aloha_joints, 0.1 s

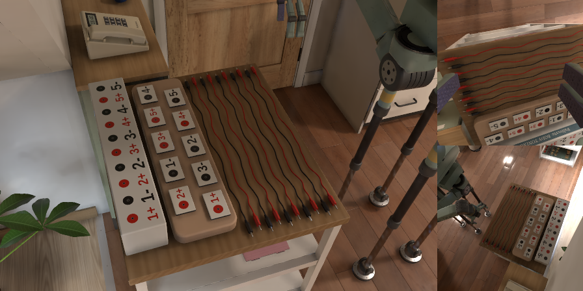R joints 93 108 -53 106 -47 110 -140, 529 -168 251, 2 24 -97, 13 96 24, 120. Torso joints 618. Base. Camera 1041 749 920, -23 -62 -75, -95 30 4
[1.630, 1.878, -0.921, 1.855, -0.816, 1.927, -2.451, 1.00, 0.618, 0.000, 0.000, 0.000]

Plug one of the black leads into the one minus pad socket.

[1.592, 1.880, -0.993, 1.765, -0.755, 1.842, -2.317, 1.00, 0.619, 0.000, 0.000, 0.000]
